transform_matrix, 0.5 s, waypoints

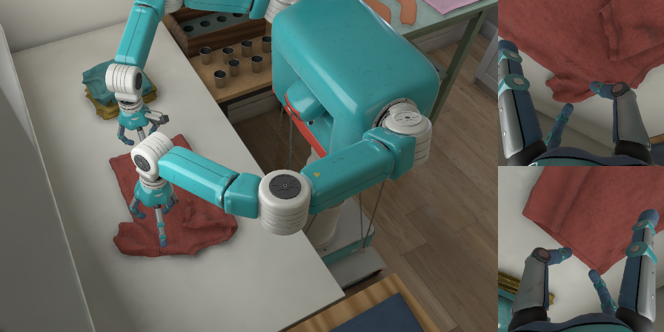R 534 -168 863, 0 0 -100, 100 -1 0, 39, tips 0 -26 123, 93 0 112, 0 26 123, -96 0 108. L 577 82 874, 15 -2 -99, -98 9 -15, 39, tips 0 26 123, 96 0 109, 0 -26 123, -96 0 108. Base. Camera 626 697 1799, -27 -55 -79, -90 43 1
right matrix: 0.005 1.000 -0.001 0.534 1.000 -0.005 -0.003 -0.168 -0.003 -0.001 -1.000 0.863; gripper: 0.039; thumb: 0.000 -0.026 0.123; index: 0.093 0.000 0.112; middle: 0.000 0.026 0.123; ring: -0.096 0.000 0.108
left matrix: -0.095 -0.984 0.152 0.577 -0.996 0.092 -0.021 0.082 0.007 -0.154 -0.988 0.874; gripper: 0.039; thumb: 0.000 0.026 0.123; index: 0.096 0.000 0.109; middle: 0.000 -0.026 0.123; ring: -0.096 0.000 0.108
base: 0.000 0.000 0.000

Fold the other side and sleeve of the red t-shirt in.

right matrix: -0.026 1.000 -0.004 0.519 1.000 0.026 -0.004 -0.153 -0.003 -0.004 -1.000 0.863; thumb: 0.000 -0.027 0.123; index: 0.096 0.000 0.108; ring: -0.096 0.000 0.109
left matrix: -0.068 -0.986 0.152 0.555 -0.998 0.066 -0.018 0.097 0.007 -0.153 -0.988 0.873; thumb: 0.000 0.027 0.124; index: 0.095 0.000 0.109; middle: 0.000 -0.027 0.123
base: 0.018 0.003 -0.057
